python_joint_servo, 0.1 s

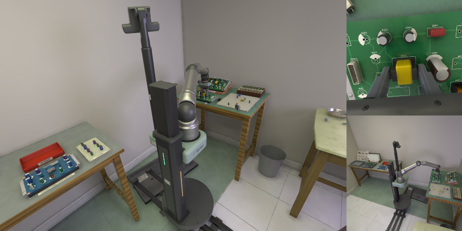R joints -31 60 -19 52 18 71 15, 680 268 35, 0 0 -100, 1 100 0, 46. Torso joints 466. Base. Camera -602 -510 607, 63 61 -47, 66 -75 -8
arm.servo_j([-0.537, 1.046, -0.334, 0.904, 0.306, 1.235, 0.265])
arm.gripper.move(0.046)
torso.move(0.466)
base.move(0.000, 0.000, 0.000)

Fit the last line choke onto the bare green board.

arm.servo_j([-0.537, 1.042, -0.334, 0.901, 0.305, 1.241, 0.266])
arm.gripper.move(0.054)
